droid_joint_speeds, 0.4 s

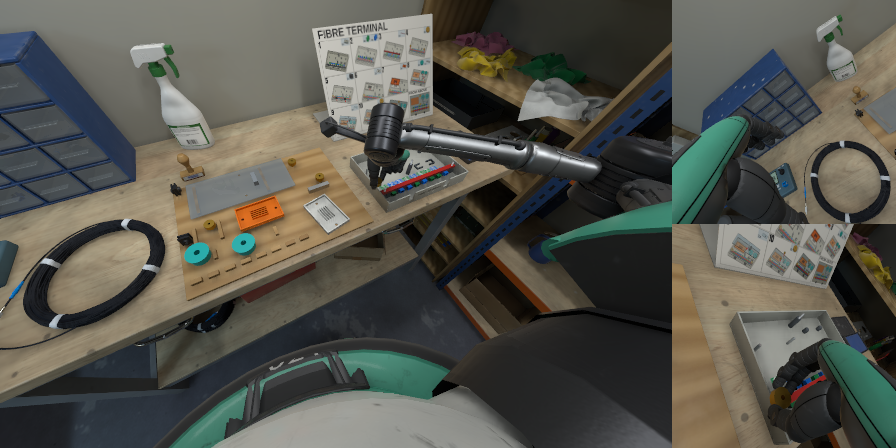R joints 63 60 -71 123 37 -100 98, 451 -248 973, -1 -1 -100, 75 -66 0, 16, tips 15 31 124, 23 62 125, 6 63 125, -11 43 56, -22 41 51. L joints 95 86 -42 117 89 -105 37, 361 378 1301, 0 -1 -100, -99 -16 0, 96, tips 15 12 123, 21 -106 124, 4 -106 125, -13 -107 122, -28 -104 102. Torso joints 318. Base. Head -18 52. Camera 95 -23 1364, 54 -19 -82, -30 -95 2

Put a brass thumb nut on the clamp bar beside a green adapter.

[0.03, 0.10, -0.02, 0.00, 0.05, -0.03, 0.11, 0.98, -0.002, -0.008, 0.003, 0.002, 0.006, 0.002, 0.001, 0.005, 0.003, 0.000, 0.000, 0.000, 0.000, 0.000, 0.000, 0.00, 0.00, 0.00, 0.00, 0.00, 0.00, 0.00, 0.00, 0.000, 0.000, 0.000, 0.000, 0.000, 0.000, 0.000, 0.000, 0.000, 0.000, 0.000, 0.000, 0.000, 0.000, 0.000, 0.000, 0.000, 0.000, 0.000, 0.00, 0.00]
